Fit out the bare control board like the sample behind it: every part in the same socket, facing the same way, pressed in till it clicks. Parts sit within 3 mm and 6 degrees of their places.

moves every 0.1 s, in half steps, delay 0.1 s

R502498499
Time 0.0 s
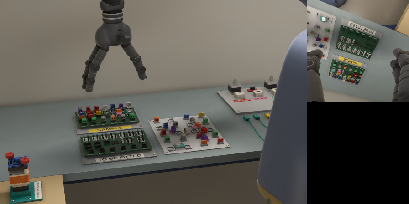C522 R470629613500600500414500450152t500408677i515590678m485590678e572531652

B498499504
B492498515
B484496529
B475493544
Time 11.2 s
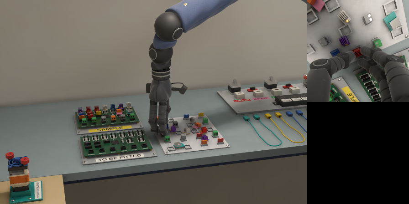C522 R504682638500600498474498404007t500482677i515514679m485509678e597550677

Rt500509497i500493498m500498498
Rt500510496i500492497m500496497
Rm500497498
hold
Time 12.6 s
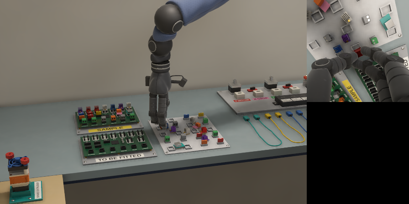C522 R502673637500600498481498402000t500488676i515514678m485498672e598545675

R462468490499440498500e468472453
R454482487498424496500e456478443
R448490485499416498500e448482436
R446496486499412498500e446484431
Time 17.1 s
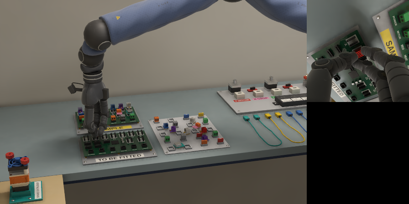C522 R451679626500600501530499595000t500489675i515515678m485497672e558561635

R504504498t500516492i500485494m500494497
R504496498t500501500i500499500m500499500e493516499
R504494498t500499500i500501500m500501500e493520504
R503494496t500498500i500502500m500503500e495518503
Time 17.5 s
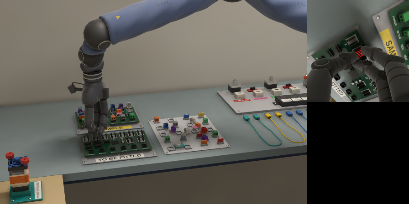C522 R451679626501600501530499595000t500487676i515516678m485498673e558562636

R503484496t500497499i500503500m500504500e496506496
R503470496i500503500
R515460499
R534462501t500498501i500499500m500510503
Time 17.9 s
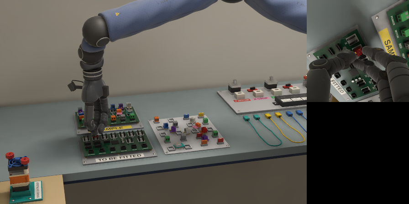C522 R451675626501600501530499595003t500484675i515519678m485501673e560559637

R560468504t500498501m500512504
R583476506500498500500t500497501m500512504
R603486505m500508503
R614494506500498500500m500505502
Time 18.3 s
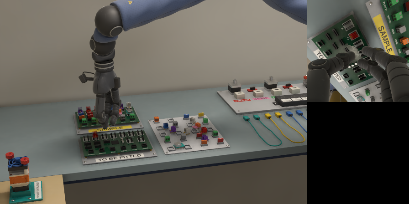C522 R465669628500600501529499596011t500482676i515518678m485513676e572550651

R619498506m500503501
R620498508499498498500
R617498507499496498500m500502500
R617498507m500501500
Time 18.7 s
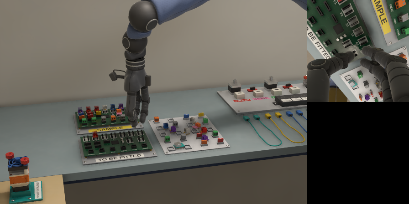C522 R490669629499600501528499596014t500481676i515518678m485517678e590545668

R619498506501498497500
R620498508502498499500e578488555
R620498508500496500500e582488553
R620498508
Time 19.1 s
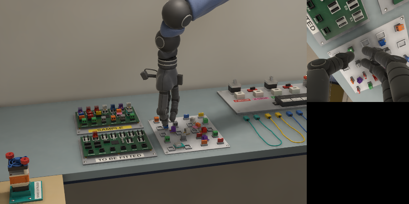C522 R515669632498600503526498597014t500481676i515518678m485518678e608542680

R617498507499498498500
R613500507501498497500
R603504505501498497500e571502536
R587510504e560506531
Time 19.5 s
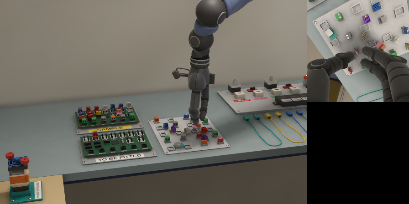C522 R539669634497600503524498597014t500481676i515518678m485518678e625541690

R562518503499498498500e539512525
R540522500e520516519
R520520499e505516511
R506512499e498512505
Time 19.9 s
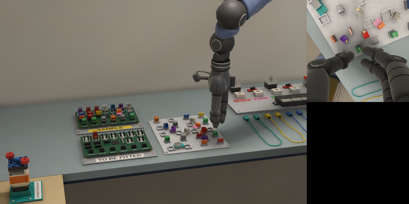C522 R550674635498600502523498597014t500481676i515518678m485518678e630543693

Re500508504
hold
hold
hold
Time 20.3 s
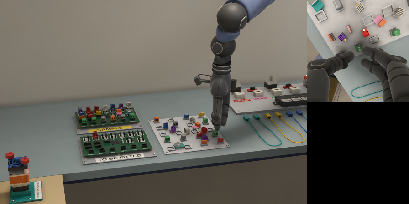C522 R551675635498600502523498597014t500481676i515518678m485518678e630544694

R499506498502498499500
R499516498504496498500
R499522498503496496500
R499522498
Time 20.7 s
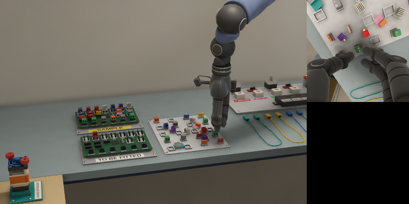C522 R551677635499600503521497598014t500481676i515518678m485518678e627545693

R501520497500498500500
R501514497
R501508497
R501504497
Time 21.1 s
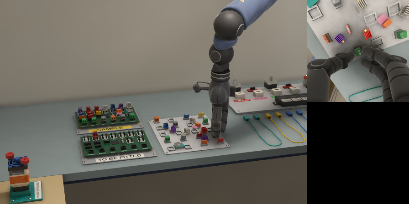C522 R550681635500600503520497598014t500481676i515518678m485518678e626547694

R501502497
hold
Rt500503500i500496500m500496500
Rt500504500i500495500
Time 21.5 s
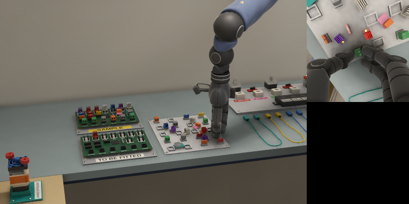C522 R550682635500600503520497598014t500481676i515518678m485517678e626548694

Ri500495500m500496500
Rt500504500i500495500m500495500
Rt500499500i500500499
Ri500500499m500495500
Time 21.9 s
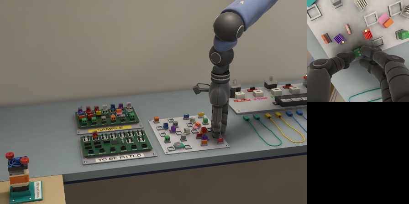C522 R550682635500600503520497598007t500484677i515514679m485512678e626548694

Rm500495500
Rt500504499i500496499m500499499
Rt500507498i500494498m500499498
Rt500509497i500492498m500498498
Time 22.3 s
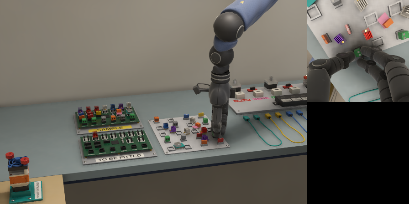C522 R550682635500600503520497598005t500484676i515514678m485508677e626548694

hold
Rt500506498i500491497
hold
Rm500499500
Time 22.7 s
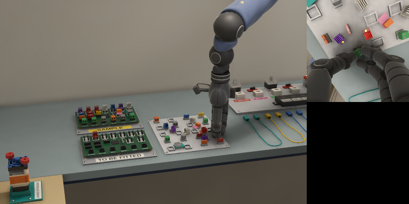C522 R550682635500600503520497598002t500486676i515515679m485506676e626548694

hold
R501496497t500508497i500488496m500497499
R501484497t500518491i500480491m500490495
R499472498t500528484i500472486m500482490
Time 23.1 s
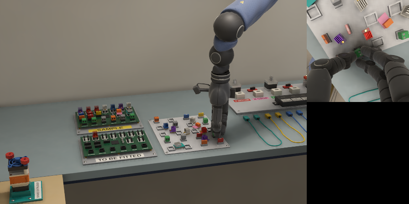C522 R550681635500600503520497598000t500488675i515514679m485503675e626547694

R496462497t500528484i500470485m500484491
R490458494e506478490
R469456486503502501500i500469484e485474478
R442458477e459476467
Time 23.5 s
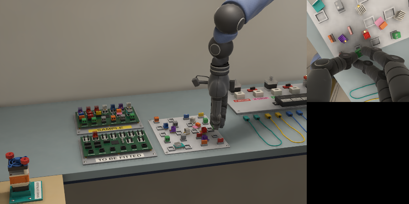C522 R548673634499600504521497598000t500489674i515515679m485499672e626542691

R414470466503504501500e431484456
R396484460505504502500e408494445
R388494457505504502500e402502441
R386498458504504503500e405506438
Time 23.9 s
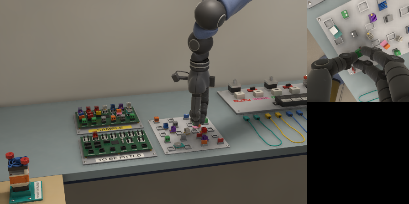C522 R527669627499600507523494597000t500489674i515515679m485499672e609539679

R384498459504504504500
R383496457506504504500
R385498456506504504500
R385498456504504504500
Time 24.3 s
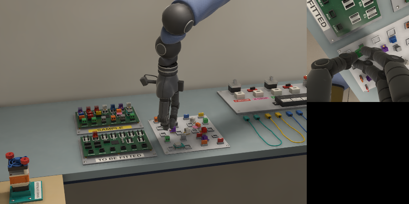C522 R502669618499600510527491596000t500489674i515515679m485499672e589541664

R386498458504504504500
R386498458504504504500e419520413
R386498458506504504500
R388500459506504504500
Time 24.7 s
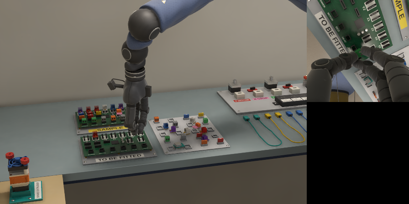C522 R478669610498599512530489595000t500489674i515515679m485499672e572545645

R401508462504504504500t500525486i500468483
R416516470504504504500
R444524481
R467530487
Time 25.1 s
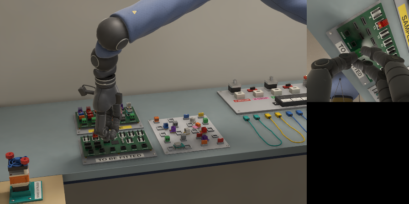C522 R460673603497599515532487594000t500489674i515514678m485498672e560552630

R486524494502500504500
R496514497
hold
hold
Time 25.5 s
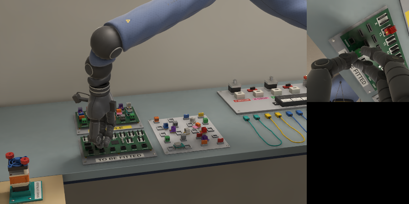C522 R458677603496599516532487594000t500489674i515514678m485498672e558555629

hold
hold
R502498499496502497500
R504500500496502496500
R504502500496502497500
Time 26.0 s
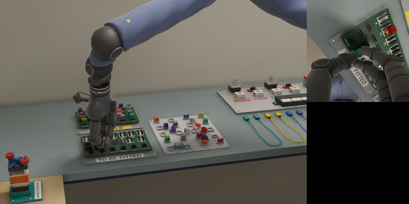C522 R458677603497599514533488594000t500489674i515514678m485498672e558555629

R504502498
R504502498t500525487i500467482
R505506497
R503510496
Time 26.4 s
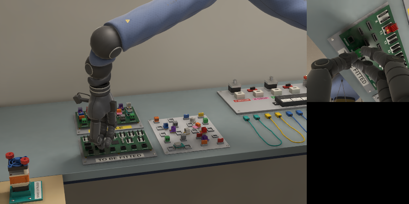C522 R459678603498599513533488594000t500489675i515514678m485498672e558556630

R501512497
R501510497499500498500
hold
R501506497
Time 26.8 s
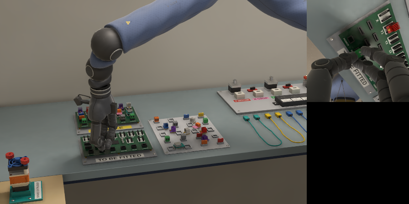C522 R459679603498599513533489594000t500489675i515514678m485498672e558557630

hold
hold
R501510497
R501514497
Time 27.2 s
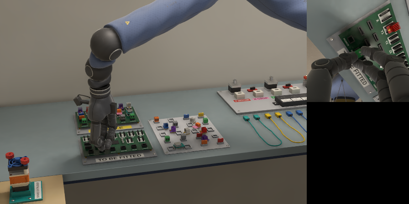C522 R459679603498599513533489594000t500489675i515514678m485498672e558557630

R503516496
R503518496
hold
hold
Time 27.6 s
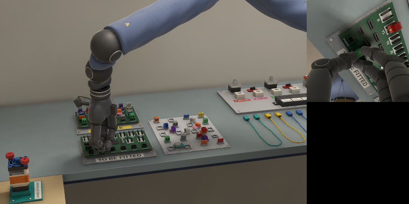C522 R459680603498599513534489593000t500489674i515515678m485499672e557558630

R501504497t500512495i500482493m500494497
R501496497t500499500i500499500m500499500
R501496497t500499500i500501500m500501500
R501494497t500498500i500502500m500503500
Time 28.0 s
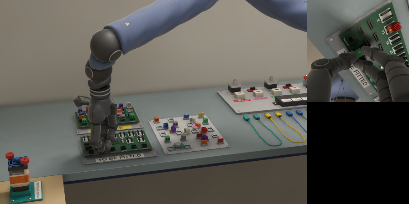C522 R459680603498599513533489594000t500487675i515516679m485499673e557557630

R503484496t500497500i500503500m500504500
R504470498
R513458505t500499499i500501499
R528456515t500499500i500499499m500508502
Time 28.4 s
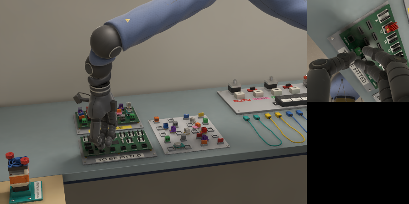C522 R460675603498599513533489594004t500485675i515519679m485503673e559554631

R550464533498498501500t500498501m500511503
R572474547497496499500t500497502m500511504
R589486559496496497500t500497501m500508503
R598492563496496497500t500498501m500505502e569478591
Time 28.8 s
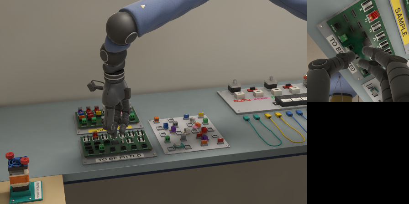C522 R474669613498599511531490594012t500482676i515518678m485514677e571547645

R601498564496496497500m500503501e576482590
R602496566497496499500e579486588
R602500566496496497500e583492586
R600498567496496497500m500501500e585494583
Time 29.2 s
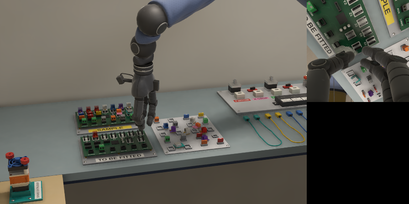C522 R495669627498600509528492596014t500481677i515518678m485517678e588543665

R599498565496496497500e587496577
R602498566496496497500e590498574
R602496566496496497500e594500569
R602498566496496497500e597504566
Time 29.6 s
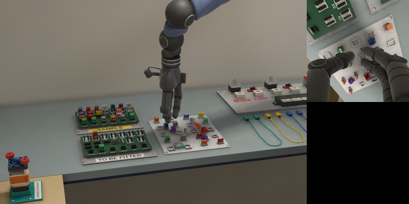C522 R516669641498600506525495597014t500481677i515518678m485518678e609541681

R602498566496496497500e597506561
R598498563496496497500e597508557
R588504557496496497500e588514548
R572508547498496496500
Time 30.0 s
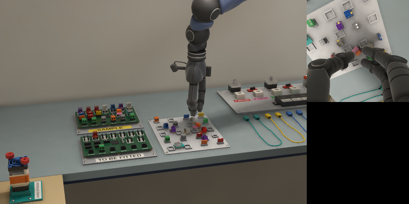C522 R536670655498600503522497597014t500481677i515518678m485518678e630542693

R552516532
R532522520499498498500e528536529
R517520507e513542527
R507512501e503536519
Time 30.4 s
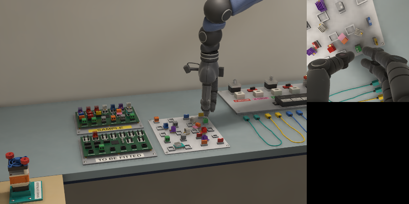C522 R544674660499600502521498598014t500481677i515518678m485518678e638548699

Re498520510
hold
hold
hold
R499506498
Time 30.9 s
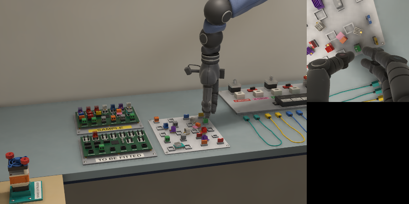C522 R544675660500600502521498598014t500481677i515518678m485518678e638550700

R498516496
R498520496
R501518497
R501516497
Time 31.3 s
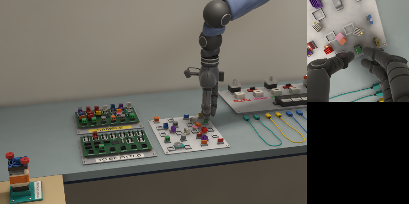C522 R544678660500600502521498598014t500481677i515518678m485518678e636552700

R501514497
R501510497
R501504497
R501500497
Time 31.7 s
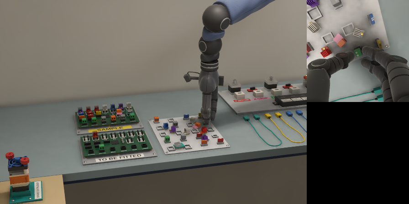C522 R544682660500600502521498598014t500481677i515518678m485518678e635554701

Rt500504500i500496500m500496500
Rt500505500i500495500
Rt500505500m500495500
Ri500499500m500495500
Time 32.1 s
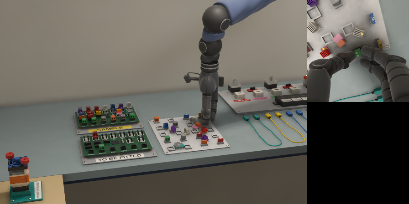C522 R544682660500600502521498598008t500484677i515515678m485515678e635554701

Rt500500499m500495500
Rm500495500
Rt500501499m500499500
Rt500505499i500497499m500499499
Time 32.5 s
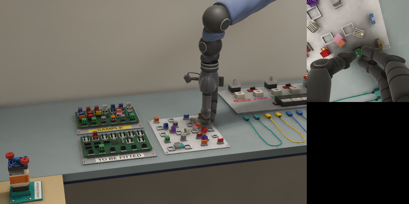C522 R544682660500600502521498598006t500484676i515516679m485509678e635554701

Rt500508498i500494498m500498498
Rt500509497i500493497m500496498
Rt500507497i500492497
hold
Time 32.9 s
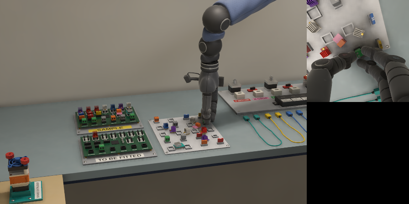C522 R544682660500600502521498598001t500488676i515516678m485507676e635554701

Rt500506498i500491497
hold
hold
R501486497t500513494i500485494m500494497
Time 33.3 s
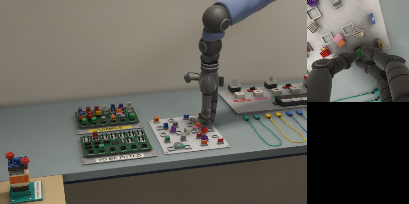C522 R544682660500600502521498598000t500488676i515516678m485505676e635554701

R501472497t500524487i500477490m500486493
R498462496500502500500t500530482i500471486m500482490
R495460494500508500500t500528483
R478460486500522500500t500527484i500470485
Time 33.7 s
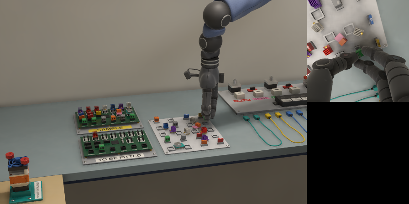C522 R544677660500600502522498598000t500491675i515516678m485500673e637551700

R461460475503538501500e462482477
R438468461504558500500i500469485e432484467
R423480453504572500500e411496459
R414492447504582498500e401510457
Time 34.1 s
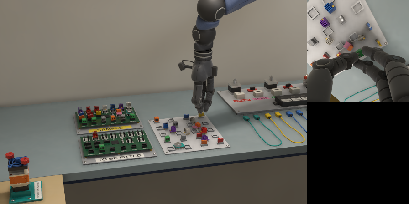C522 R534670654500600504552497585000t500491675i515516678m485500673e624548693

R414498447504584498500e400518456
R414496447504586500500e401496440
R414496447506586499500e404490432
R413496445506586499500e406506435
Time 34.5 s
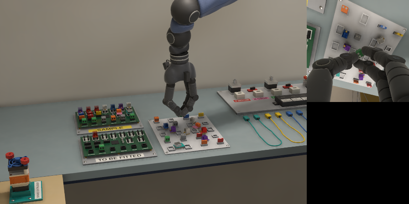C522 R516670644505600505592494539000t500491675i515516678m485500673e603547680

R414500447504586498500e410506431
R414500449502586499500e415510431
R412496448504586498500e419510426
R414496449501586497500e423518429
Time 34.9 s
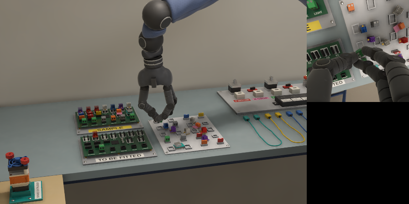C522 R497670633509600502597491477000t500491675i515516678m485500673e585549665

R414496449501586497500e427528433
R414498449501586497500e431530433
R412498448501586497500e432540435
R412498448501586497500t500526485i500468484e439536434
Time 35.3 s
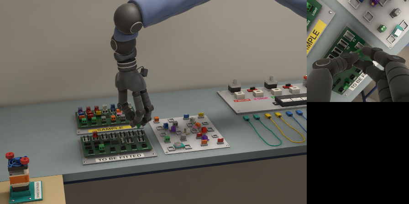C522 R479669622512599496565489425000t500491675i515516678m485500673e570554651

R414500449499586498500e443540439
R416498448500584500500e450542444
R418502451500582500500e454548447
R427506456498574501500e458550456
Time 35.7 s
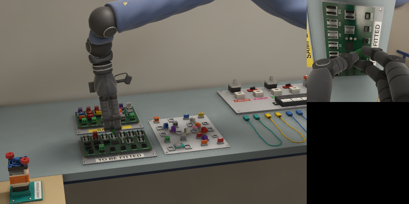C522 R460670611509599488509487401000t500491675i515516678m485499673e559562638

R441516462498562501500e464556469
R461526475498542501500e476550483
R480530486498524501500
R492522493501510502500
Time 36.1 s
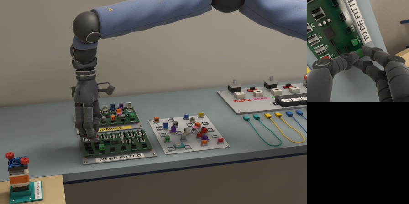C522 R449674605505599484470486406000t500491675i515516678m485499673e554570633

R498510496
R501502497
hold
hold
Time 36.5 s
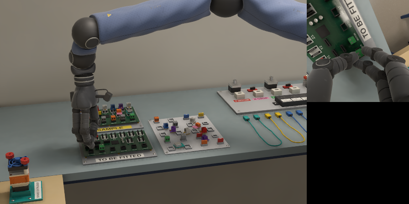C522 R448677605504599484468486406000t500491675i515516678m485499673e554572634

Rt500525486i500468483
hold
R501500497498498501500
R502500499496496502500
